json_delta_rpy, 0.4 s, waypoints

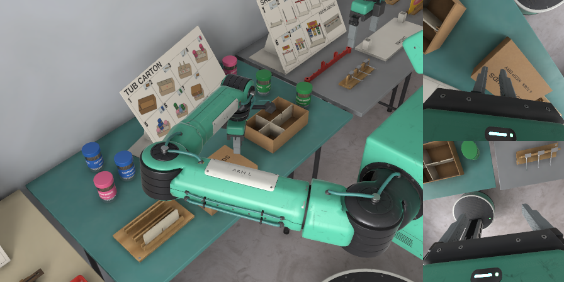R 449 -357 309, 0 0 -100, 0 -100 0, 110. L 554 88 102, 1 2 -100, -59 81 1, 24. Base. Camera -115 778 1028, 55 -48 -68, -70 -71 -7

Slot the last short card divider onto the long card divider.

{"right": {"position": {"x": 0.1, "y": 0.3, "z": -0.1}, "rotation": {"roll": -0.1, "pitch": 0.0, "yaw": 0.0}}, "left": {"position": {"x": -6.4, "y": 143.1, "z": 6.0}, "rotation": {"roll": -0.1, "pitch": 0.3, "yaw": 25.5}}}
